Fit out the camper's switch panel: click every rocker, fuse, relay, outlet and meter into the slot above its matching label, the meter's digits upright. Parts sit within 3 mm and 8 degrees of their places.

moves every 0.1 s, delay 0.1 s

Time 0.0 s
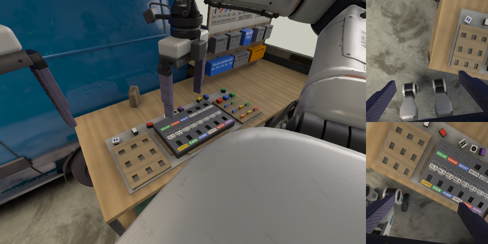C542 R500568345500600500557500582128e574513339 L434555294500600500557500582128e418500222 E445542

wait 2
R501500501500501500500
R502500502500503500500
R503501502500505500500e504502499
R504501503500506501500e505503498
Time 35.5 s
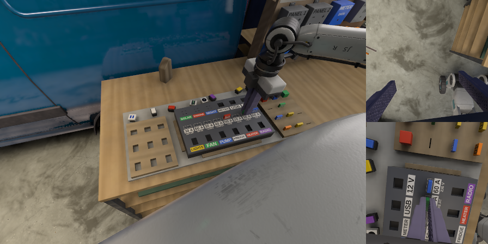C553 R555613345500600500527500404006e617536303 L378559246500600500577500564128e374523178 E472554

hold
hold
R500505500
R500500500
R500499500
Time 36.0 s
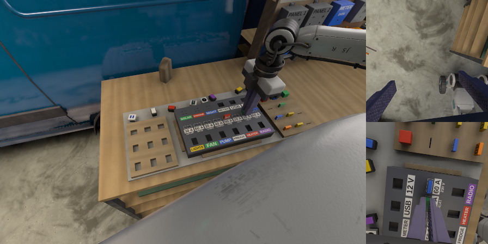C553 R555613344500600500527500404006e616536302 L378559246500600500577500564128e374523177 E472553

hold
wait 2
R500498500500500500513
hold
hold
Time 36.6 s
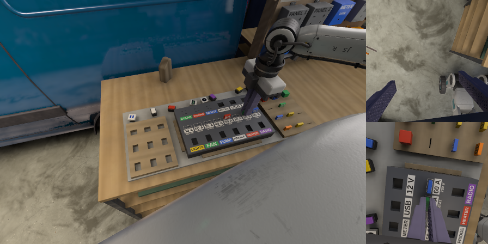C553 R555613344500600500527500404006e616536302 L378559246500600500577500564128e374523177 E472553

hold
hold
R500501500
R501494500
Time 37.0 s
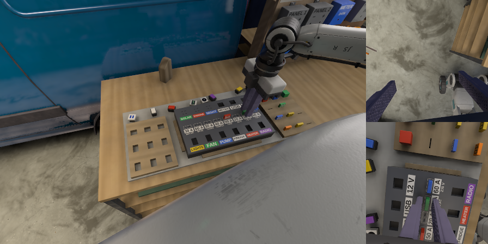C553 R555612344500600500527500404019e617536302 L378559246500600500577500564128e374523177 E472553

R502480500
R513474501
R532480501500500500503
R547489502
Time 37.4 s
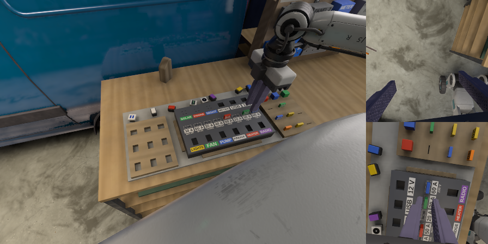C553 R562603345500600501527500404019e620534297 L378559246500600500577500564128e374523177 E472553

R552497503
R553500503e515496471
R553500503e512498473
R549506503e509498478
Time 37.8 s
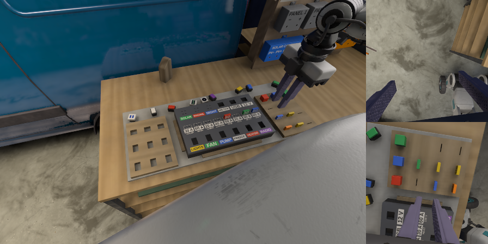C553 R586602346500600500527500404022e627531283 L378559246500600500577500564128e374523177 E472554

R543516502
R530522501
R514524501
R503518500
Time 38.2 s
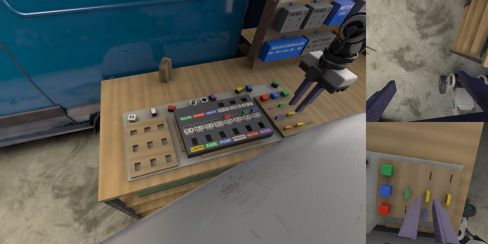C553 R599611347500600500527500404022e629530279 L378559246500600500577500564128e374523177 E472553

R500508500
R500502500500500500500
hold
hold
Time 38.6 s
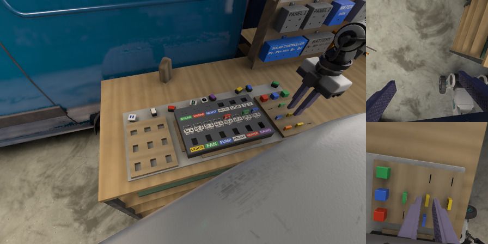C553 R599613347500600500527500404022e628530279 L378559246500600500577500564128e374523177 E472553

R499507500
R499514500
R500514499
R500509500
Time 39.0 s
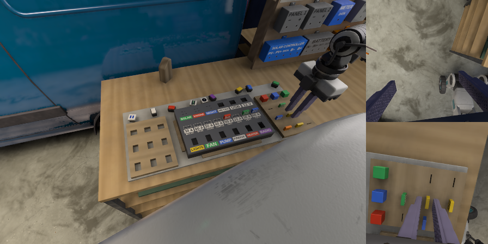C553 R599618347500600500527500404022e628530280 L378559246500600500577500564128e374523177 E472553

hold
R500501500
R500500499500500500478
hold
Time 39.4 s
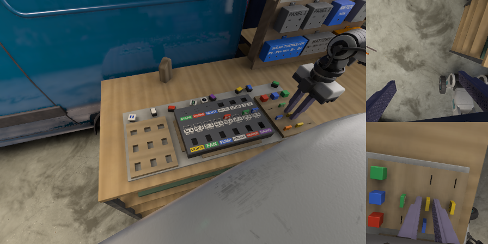C553 R599619347500600500527500404022e628530281 L378559246500600500577500564128e374523177 E472553

R500500500
hold
hold
hold
R500486500
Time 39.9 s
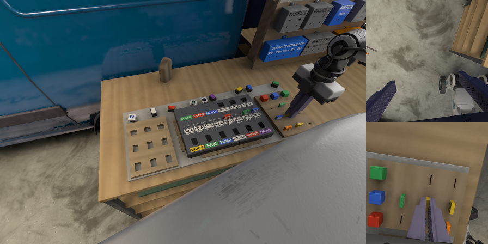C553 R599619347500600500527500404006e628530281 L378559246500600500577500564128e374523177 E472553

R498472500
R491463499
R480462498
R465476497
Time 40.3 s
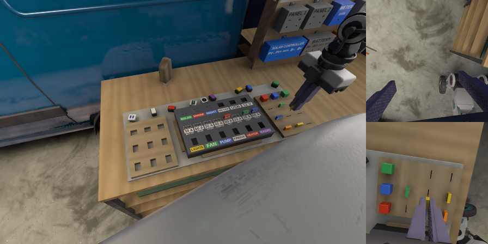C553 R594604346500600501527501404006e628530279 L378559246500600500577500564128e374523177 E472553

R453492496
R448500496
R447501496
R447501495
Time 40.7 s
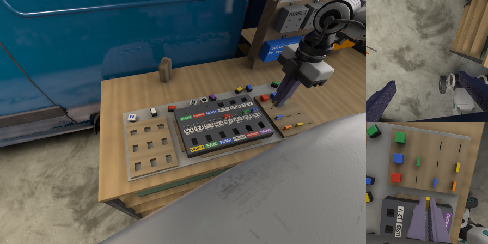C553 R572602344500600500527500404006e624532290 L378559246500600500577500564128e374523177 E472553

R448501495
R449502496
R454505496
R469511497
